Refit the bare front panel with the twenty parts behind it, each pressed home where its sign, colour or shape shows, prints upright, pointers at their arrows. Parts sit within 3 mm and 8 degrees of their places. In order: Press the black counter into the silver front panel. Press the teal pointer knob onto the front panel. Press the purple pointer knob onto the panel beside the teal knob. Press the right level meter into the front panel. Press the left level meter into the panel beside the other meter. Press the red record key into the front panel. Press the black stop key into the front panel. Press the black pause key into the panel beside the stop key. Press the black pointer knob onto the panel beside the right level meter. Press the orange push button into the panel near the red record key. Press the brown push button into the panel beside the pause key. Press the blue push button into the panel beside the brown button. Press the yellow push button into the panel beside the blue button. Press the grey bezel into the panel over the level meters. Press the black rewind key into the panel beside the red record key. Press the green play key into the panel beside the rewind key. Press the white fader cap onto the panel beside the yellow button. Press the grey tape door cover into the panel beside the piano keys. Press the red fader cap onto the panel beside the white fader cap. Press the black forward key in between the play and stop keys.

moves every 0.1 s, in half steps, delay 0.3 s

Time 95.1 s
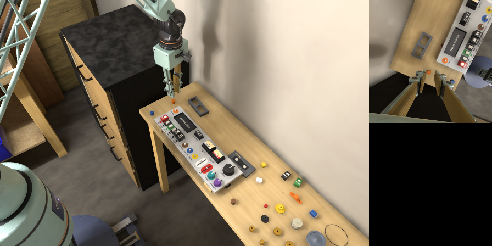C551 R480713471500600499437499422029e429536418

hold
hold
hold
R498522500
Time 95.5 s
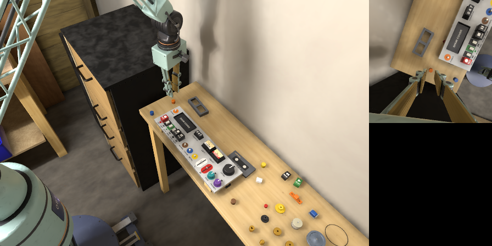C551 R479715473500600500436500423029e428538420

R498542498
R500556500
R500550500500500500500
R500542500
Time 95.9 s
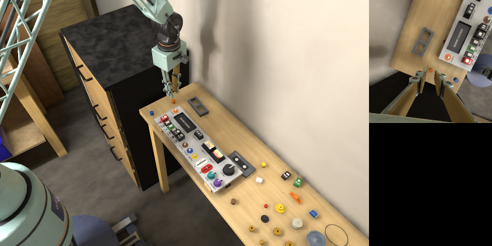C551 R479718473500600500436500423029e429538421

R500532500
R500520500
R500514500
hold
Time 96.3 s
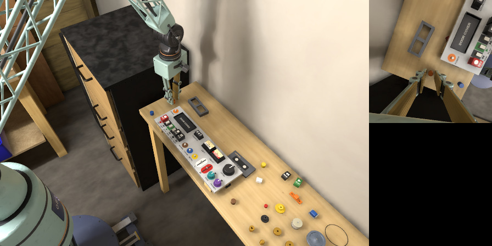C551 R479728473500600500436500423029e433545425

hold
hold
R500500500500500500480
hold
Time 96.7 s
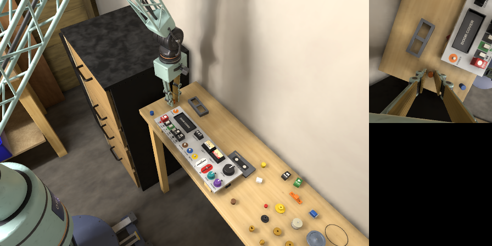C551 R479730473500600500436500423029e435547426

hold
hold
hold
hold
hold
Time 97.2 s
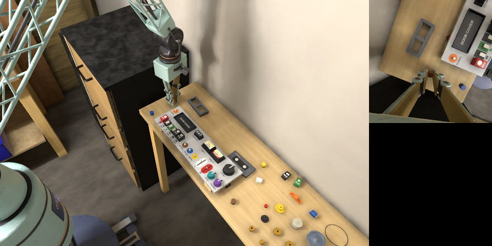C551 R479730473500600500436500423017e435547426

hold
R500474500
R500448496500502500500
R503426476500510500500
R510428452500518500500
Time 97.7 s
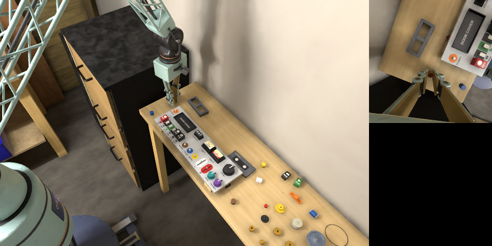C551 R479730473500600500436500423016e435547426

R513444428498524502500
R515470418498524502500
R513494428498522502500
R510504446498518502500
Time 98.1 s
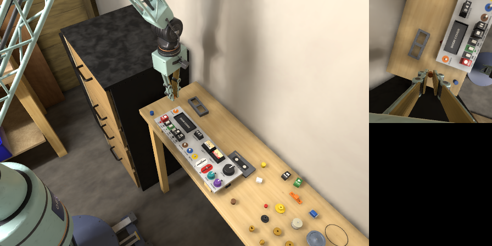C551 R480717468501600501431501428016e430537418

R505510470496512500500
R503508486496506500500
hold
hold
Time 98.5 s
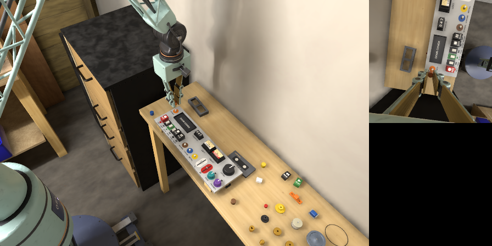C551 R483713453500600502420501440016e432532408

hold
hold
hold
R500510500
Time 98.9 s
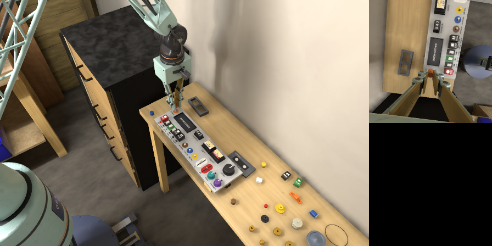C551 R483714452500600500418500442016e432533408

R500518500
R500522500
R500516500
R500512500
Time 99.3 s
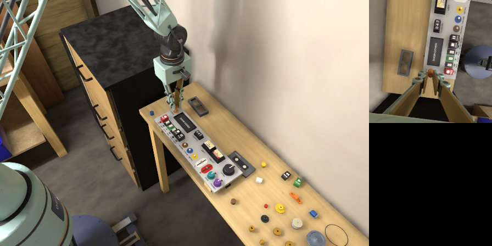C551 R483716452500600500419500442016e433533409

R500510500
R500512500
R500512500
R500512500
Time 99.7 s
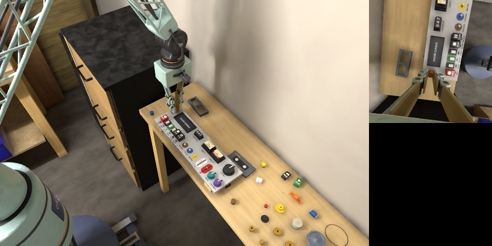C551 R483719452500600500419500442016e434535410

R500508500
hold
hold
hold
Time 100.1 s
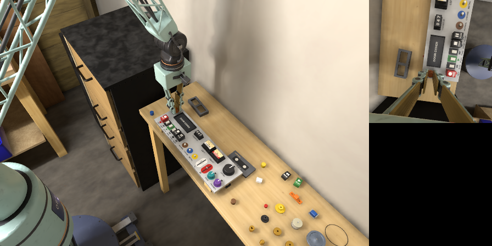C551 R483721452500600500419500442016e435536411

R500508500
R500514502
R500518502
R500522500
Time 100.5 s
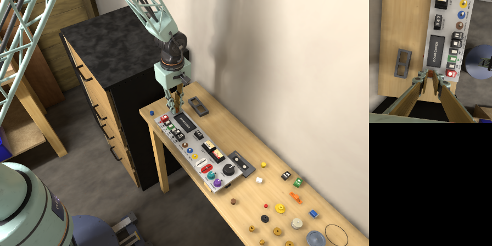C551 R483721452500600500419500442016e435536411

R500522500
hold
hold
R500512502
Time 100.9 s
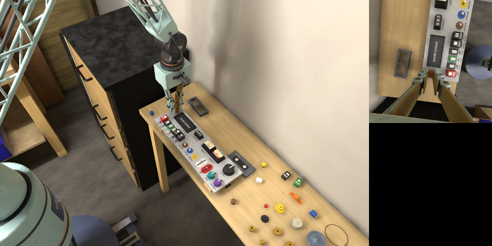C551 R483721452500600500419500442016e436537411

R500504502502500500510
R500502500500500500509
R500502500500500500500
hold
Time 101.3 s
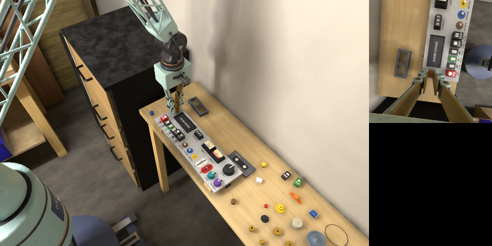C551 R483721452500600500418500442016e435537411

R500496500
R500476500
R504454494500500500504
R519448463
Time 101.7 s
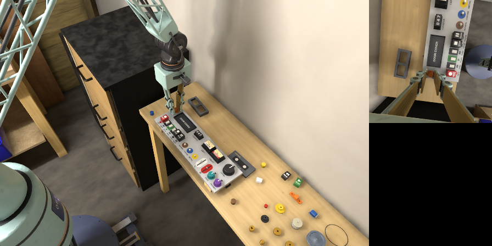C551 R483721452500600500418500442026e436537411

R537460429
R552476404
R554484398
R558492394
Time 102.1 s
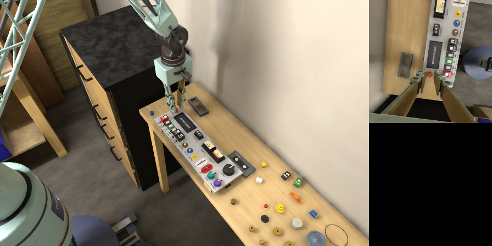C551 R486713447501600500419500442026e433532406

R556492392
R556494392
R556496392
R558500392
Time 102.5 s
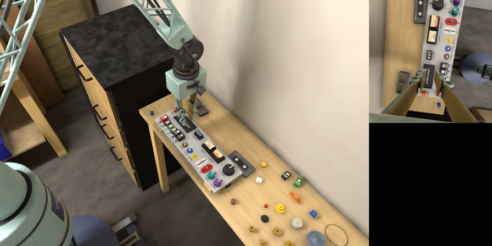C551 R497710425499600501419500442030e438528392

R558502392
R556502392
R556502392
R556504392
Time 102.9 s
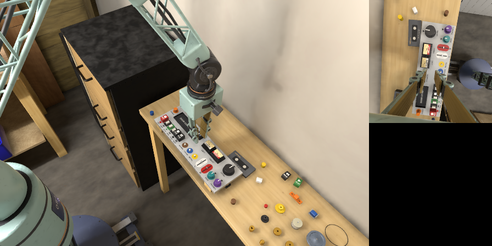C551 R509709402499600502419500442030e445528377

R558506392
R558508392
R556510394
R552512404
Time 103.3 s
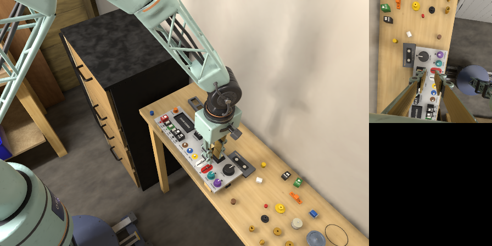C551 R521709379499600502419500442030e452530363

R545514416
R534518435
R524518453
R515514475
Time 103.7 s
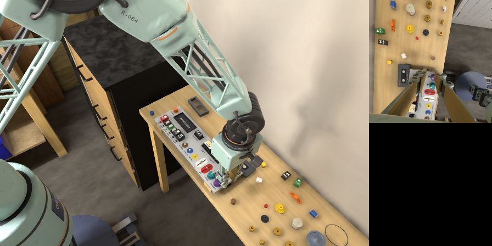C551 R532711358499600502419500442030e459534350

R506510488
hold
R500502500
hold
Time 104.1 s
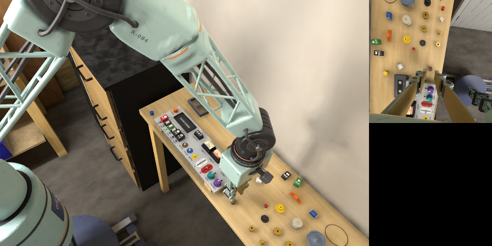C551 R536714349499600501418500442030e463537344

hold
R500522500
R500542500
R500556502
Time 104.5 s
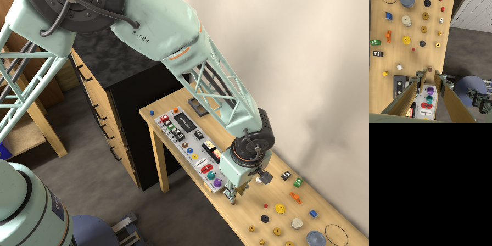C551 R536715349500600500418500442029e464538344

R500548502
R500540500
R500532498
R500522500
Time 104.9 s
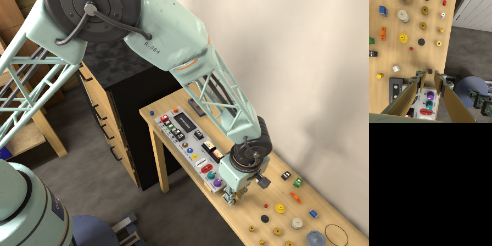C551 R536724349500600500418500442030e468542345

R500514500
hold
R500500500
hold
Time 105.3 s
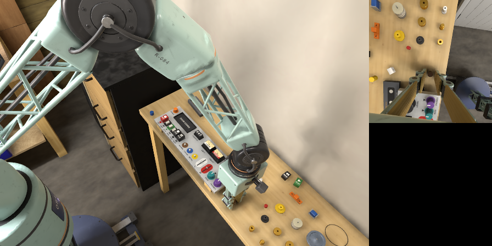C551 R536730349500600500418500442029e472546345

R502500500500500500480
hold
R500500500
hold
hold
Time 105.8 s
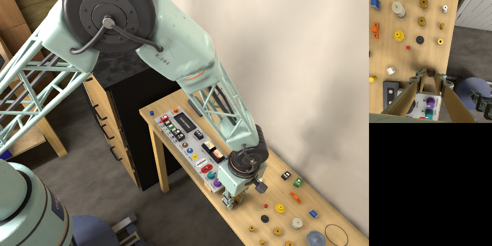C551 R536730349500600500418500442030e472547345

hold
hold
hold
R500476500
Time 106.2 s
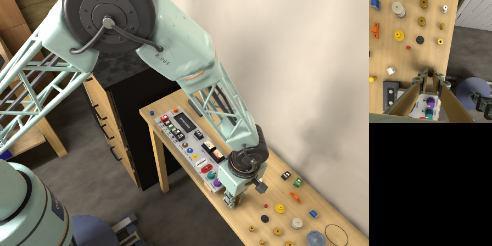C551 R536730349500600500418500442017e472547345

R498450504
R483430521
R466432545
R447442568
R435456584
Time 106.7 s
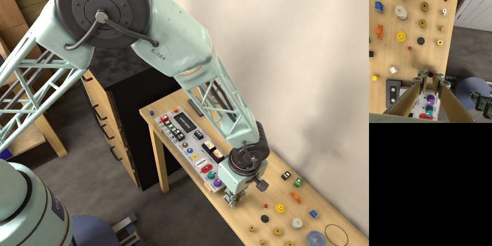C551 R536725349500600500418500442017e469543345

R431472592
R429480593
R429488593
R428494595
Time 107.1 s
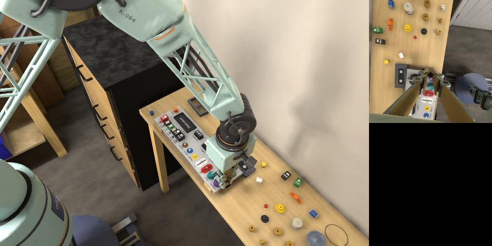C551 R527713362502600499418501442017e457532353

R426498595
R429504593
R435510586
R443514574
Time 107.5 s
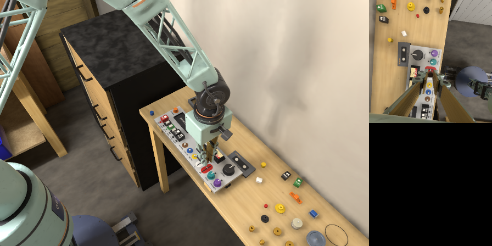C551 R511709382501600499418500442017e447526365

R458518556
R469520539
R481518521
R494512510
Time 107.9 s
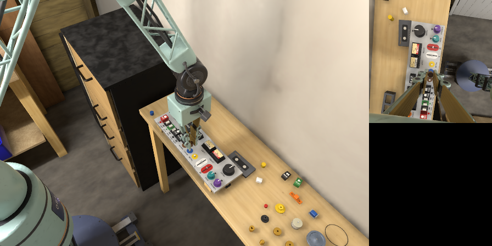C551 R498711400501600499418500442017e441525377

R500506502
hold
hold
hold
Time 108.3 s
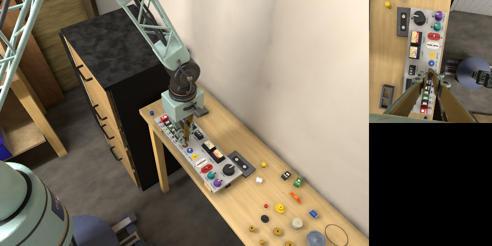C551 R493714406500600499418500442017e441526381

R500510500
R500518500
R500522500
R500516500
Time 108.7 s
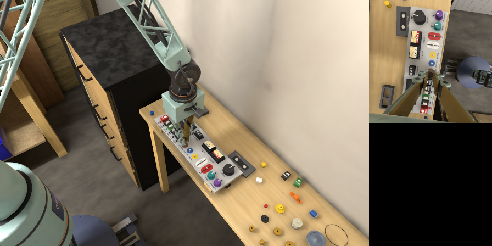C551 R493714406500600500418500442017e442527381

R500512500
R500510500
R500510500
R500510500
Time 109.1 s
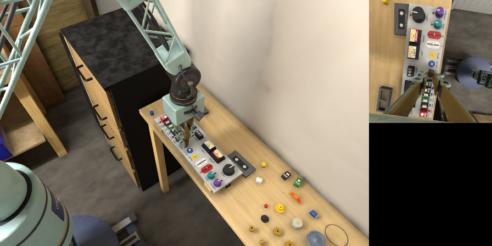C551 R493718406500600500418500442017e444529382

R500510500
R500506500
hold
hold
